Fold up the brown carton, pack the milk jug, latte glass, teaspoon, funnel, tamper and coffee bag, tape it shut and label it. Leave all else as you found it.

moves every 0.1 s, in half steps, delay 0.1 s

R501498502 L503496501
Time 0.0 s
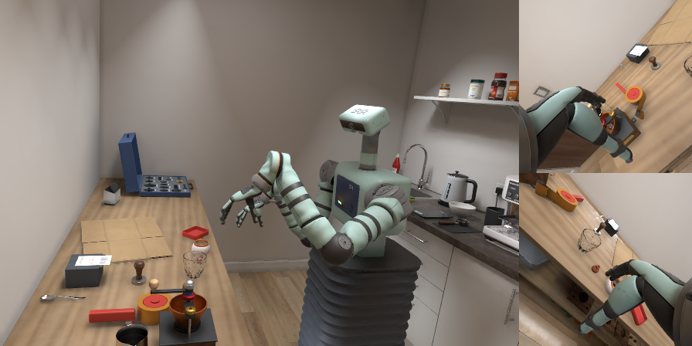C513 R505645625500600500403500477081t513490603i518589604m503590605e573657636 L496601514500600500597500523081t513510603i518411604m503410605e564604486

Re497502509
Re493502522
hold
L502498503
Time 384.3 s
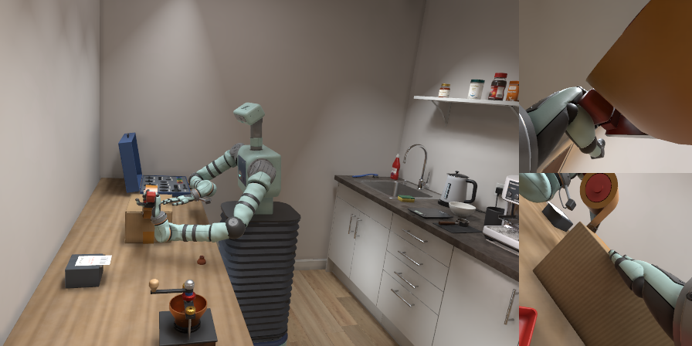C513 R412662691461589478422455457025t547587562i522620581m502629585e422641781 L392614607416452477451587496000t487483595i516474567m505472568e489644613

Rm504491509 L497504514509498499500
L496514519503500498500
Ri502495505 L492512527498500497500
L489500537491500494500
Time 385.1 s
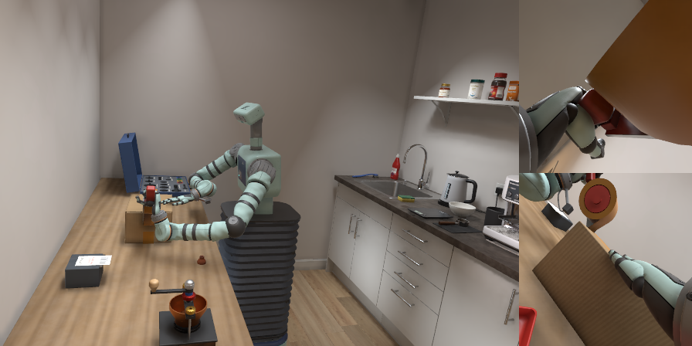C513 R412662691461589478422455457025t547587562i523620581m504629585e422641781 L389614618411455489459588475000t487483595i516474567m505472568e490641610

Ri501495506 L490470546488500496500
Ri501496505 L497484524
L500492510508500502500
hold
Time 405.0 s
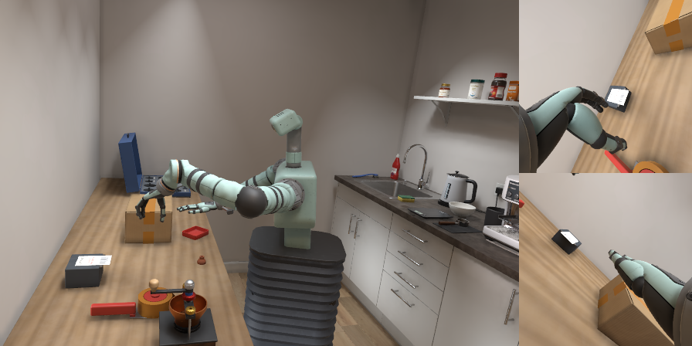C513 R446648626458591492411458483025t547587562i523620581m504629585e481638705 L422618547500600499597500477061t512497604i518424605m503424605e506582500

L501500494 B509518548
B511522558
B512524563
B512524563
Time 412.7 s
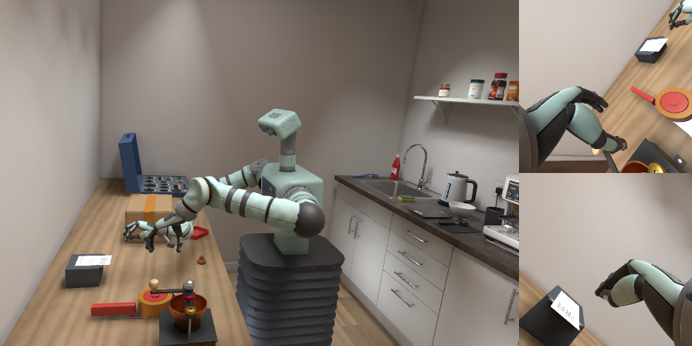C513 R393647571426563479439423483000t511542601i518539604m503544604e446626658 L446618492500600500600500509061t512497604i518424605m503424605e541582475

Rt501495501i501502501m500502501
Rm500502501
R501498502498500501500
R498512501498500504500t501495501i500503501m500503501
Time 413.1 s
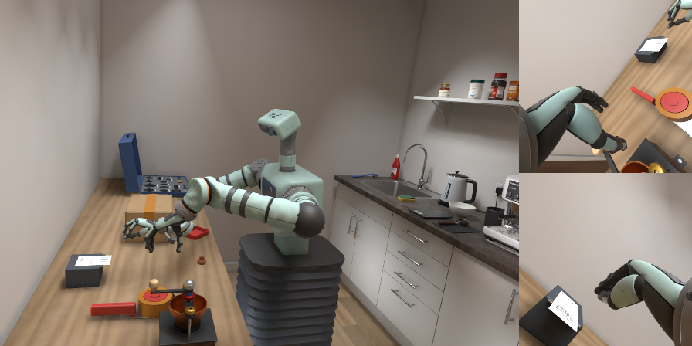C513 R392647571426564479438423483000t511538602i519541605m503546605e445626658 L446618492500600500600500509061t512497604i518424605m503424605e541582475

R491528501498500508500t501487502i500511502m500509501
R488536501497500509500t501481502i501518502m500514501
R488538501497500509500t500484501i501519501m500512500
R487536499498498511500t500490500i499511499
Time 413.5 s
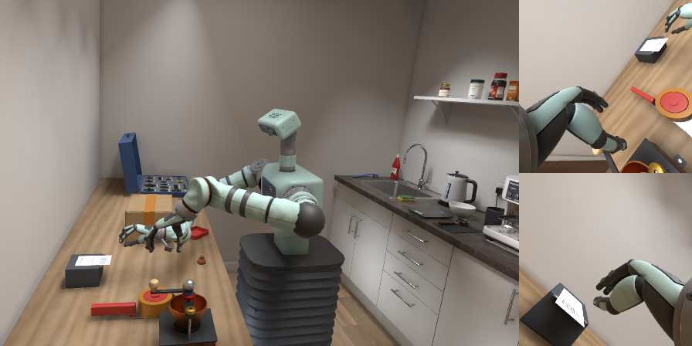C513 R390655570422559478443419484024t511522604i520557607m503558606e448630656 L446618492500600500600500509061t512497604i518424605m503424605e541582475

R489536498497498509500t501496500
R488534501496500508500e510510476
R488532501497500507500i499500499m501500500
R487528499499500506500
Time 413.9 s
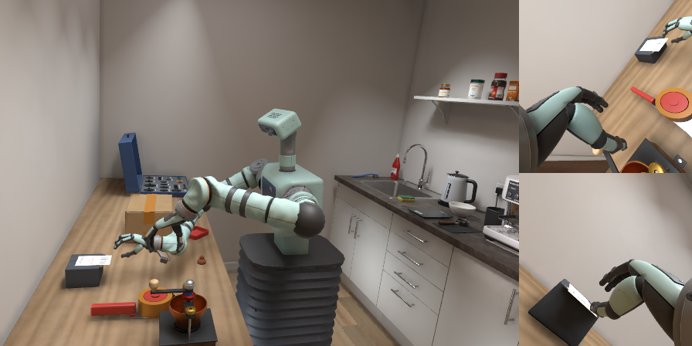C513 R386663569419553477449415486031t512518604i518561606m503561606e450633651 L446618492500600500600500509061t512497604i518424605m503424605e541582475

R486528497499500506500
R485522496499500506500
R482514498
R479506497
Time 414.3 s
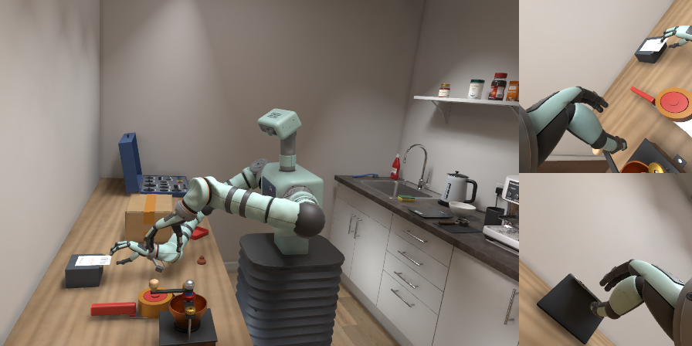C513 R382669568417550477452413486031t512517604i518561605m504561606e453635646 L446618492500600500600500509061t512497604i518424605m503424605e541582475

R481502496
R479500497
R479500497
R486498497
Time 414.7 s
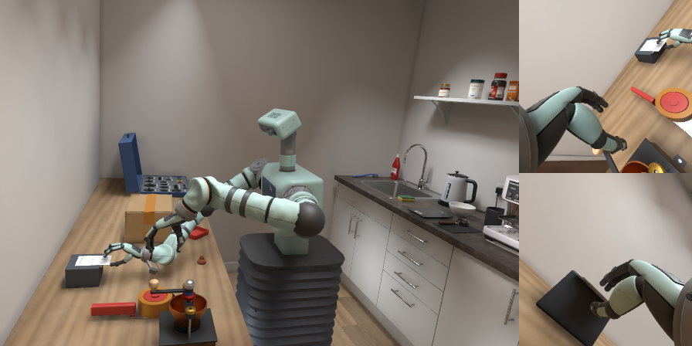C513 R377670567417550476452413486031t512517604i518561605m504561606e454634640 L446618492500600500600500509061t512497604i518424605m503424605e541582475

hold
hold
hold
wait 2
Rt501504500i500496500m500495499
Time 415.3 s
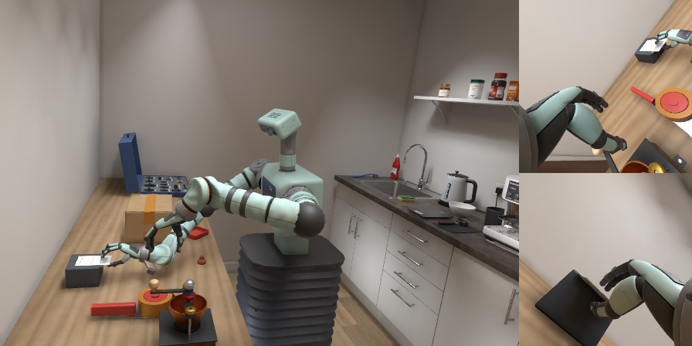C513 R376670566417550477452413486031t512517604i518561605m504561606e454634639 L446618492500600500600500509061t512497604i518424605m503424605e541582475

Ri500495500m500494499
Rt500504500i500495500
Rt500503500i500495500m500496500
Rt500503500i500495500m500496500
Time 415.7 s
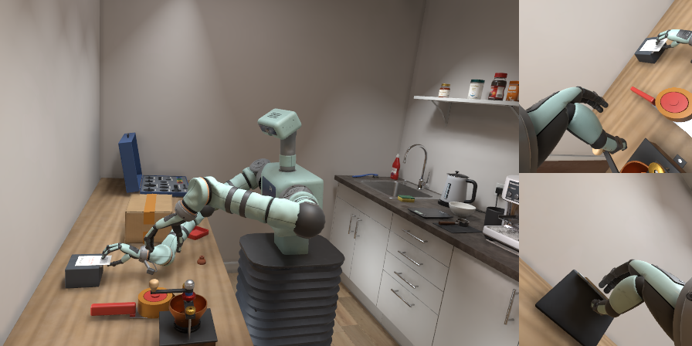C513 R376670566417550477452413486021t513522604i518555605m504555605e454634639 L446618492500600500600500509061t512497604i518424605m503424605e541582475

Rt500503500i500495500m500496500
Rt500503500i500495500m500496500
Rt500503500i500495500m500496500
Rt500504500i500495500m500496500
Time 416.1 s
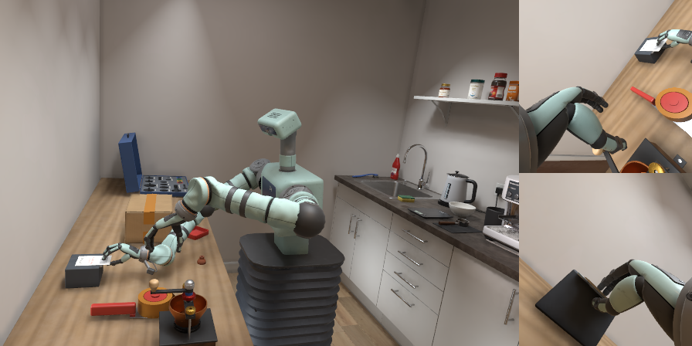C513 R376670566417550477452413486013t513525604i518550605m504550605e454634639 L446618492500600500600500509061t512497604i518424605m503424605e541582475

Rt500504500i500494500m500496500
Rt500504500i500500499m500495500
Rt500504500i500500499m500501500
Rt500504500
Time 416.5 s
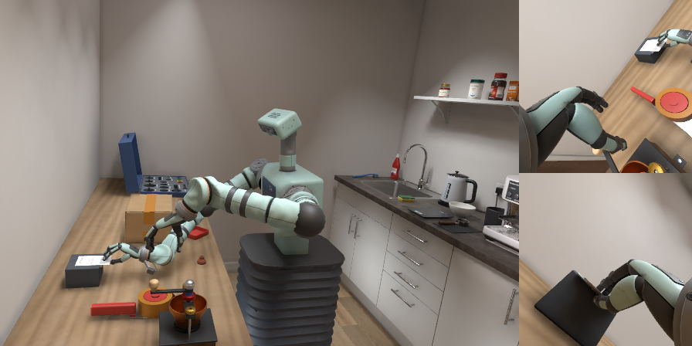C513 R376669566417550477452413486005t513530604i518548605m504547606e454634639 L446618492500600500600500509061t512497604i518424605m503424605e541582475

Rt500504500
Rt500504500
Rt500504500
Rt500504500
Rt501509496i499493497m500496498
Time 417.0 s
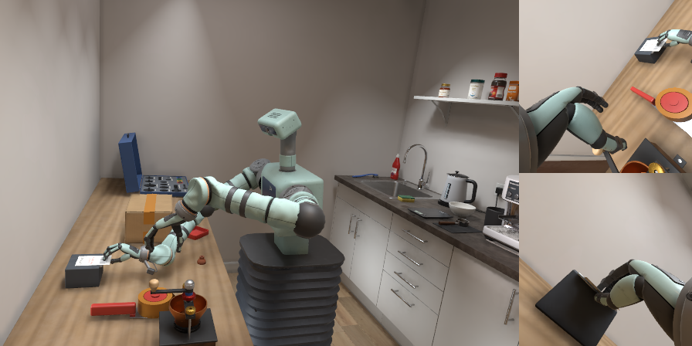C513 R377670566417550476452413486003t513534605i518549605m504549605e454634639 L446618492500600500600500509061t512497604i518424605m503424605e541582475

Rt502520489i499485493m500492496
Rt504529482i498478489m500488494
Rt504526484
Rt503525485
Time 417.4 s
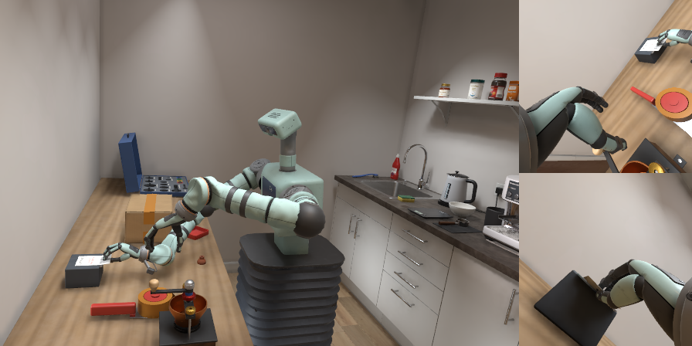C513 R376669566416550477452413486000t513538602i519547604m503548604e454633639 L446618492500600500600500509061t512497604i518424605m503424605e541582475

hold
Rt504525485
hold
R505500504
R512496507
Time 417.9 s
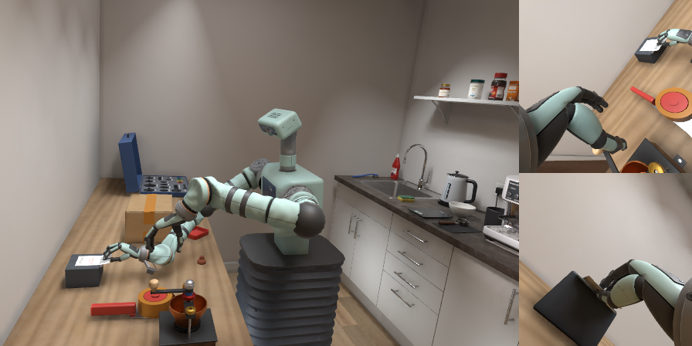C513 R376669566416550476452413486000t513538602i518546605m502548605e454633639 L446618492500600500600500509061t512497604i518424605m503424605e541582475

R520492508
R528488510
R534482511t503524486i498479489m502488494e490498524
R532480512
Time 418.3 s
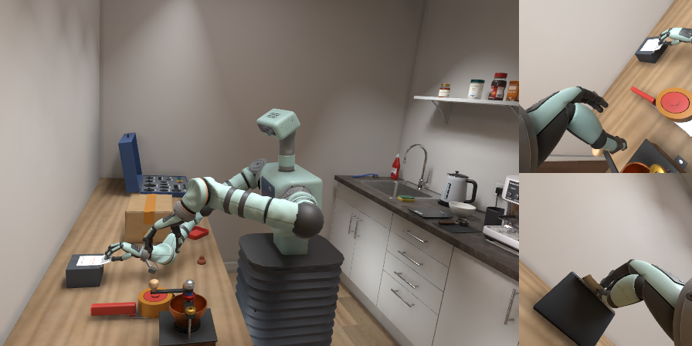C513 R380668567417550477452413486000t513540602i518547605m502548605e452634645 L446619492500600500600500509061t512497604i518424605m503424605e541582475

R531478510t503521487i498478488
R531470510
R531460510
R528450510501500497500t503519489m500487493
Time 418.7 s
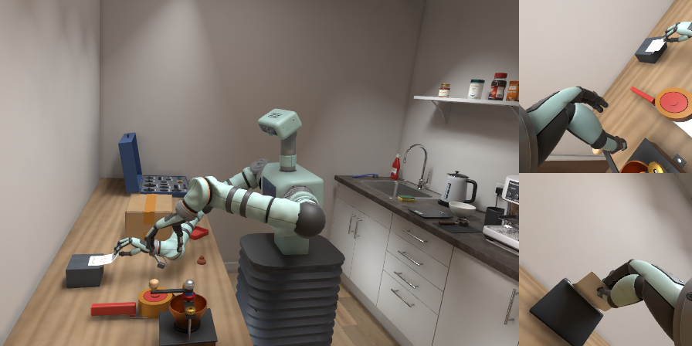C513 R387662569417550477452414486000t513541601i518547605m504548605e450633652 L446619492500600500600500509061t512497604i518424605m503424605e541582475

R521438510502500489500e482476527
R512430507504500478500e474458523
R507436503506500474500
R503464501504500485500
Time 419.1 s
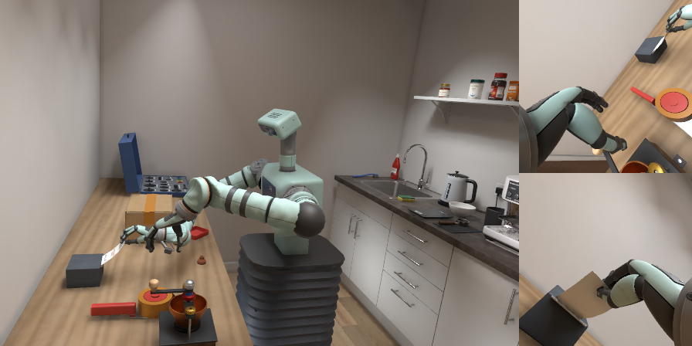C513 R391649571424561478442420484000t513541601i518546605m506547605e446626658 L446618492500600500600500509061t512497604i518424605m503424605e541582475

hold
R499496503500500500500
hold
hold
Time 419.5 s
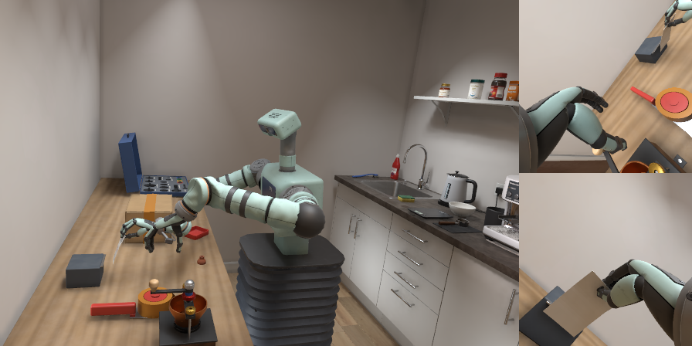C513 R391647571426564479438423482000t513541601i518546605m506547605e445626658 L446619492500600500600500509061t512497604i518424605m503424605e541582475

R508490504511502488500
R512482507522502475500
R513480508525500473500
R513482508524498471500e488466496
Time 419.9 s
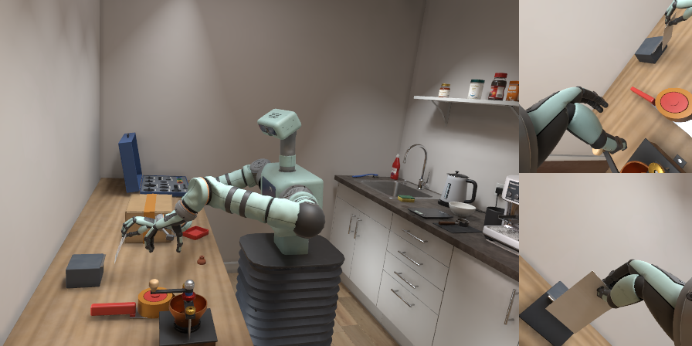C513 R392645572434574487430433475000t513540602i518546605m506547605e444622658 L446618492500600500600500509061t512497604i518424605m503424605e541582475

R513480508521496471500e488462496
R513480508521494471500t503519490m498487493e489464498
R512480511521490471500
R512480511518486470500
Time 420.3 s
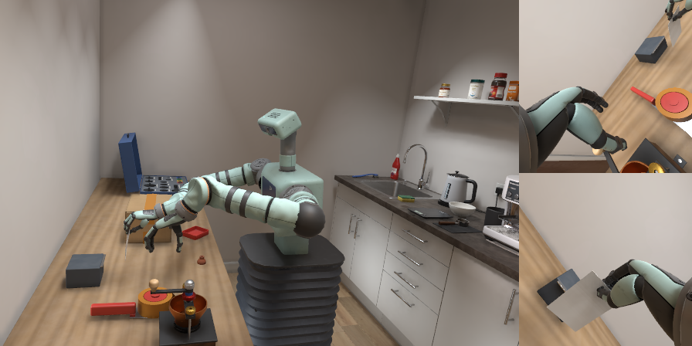C513 R395642573452588500419456462000t514540602i518546605m507547605e441614658 L446619492500600500600500509061t512497604i518424605m503424605e541582475

R514480510516484470500
R512480511514482471500
R514480510512480472500t503521489m497487492
R514482510510478472500
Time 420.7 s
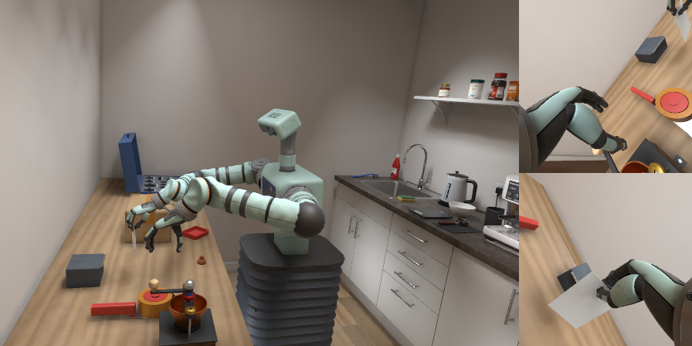C513 R398639575470595506417477449000t514539602i518545605m508546605e440609659 L446618492500600500600500509061t512497604i518424605m503424605e541582475

R512482511505474472500
R513480513504472473500t505521488m503491494
R515480514500472476500
R513482513497472478500
